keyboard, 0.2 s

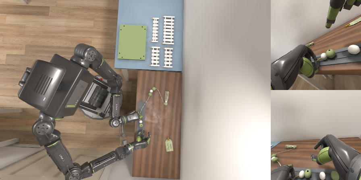R 79 1152 -179, 38 62 68, 92 -27 -27, 12, tips 15 28 124, 15 66 125, 6 43 74, -10 40 66, -21 39 59. L 34 1253 -71, 43 90 8, -84 43 -32, 0, tips 19 -39 106, 19 -51 108, 7 -45 63, -10 -43 56, -22 -42 50. Base. Camera 1263, 0 99 11, 100 0 0

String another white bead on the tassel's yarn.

-
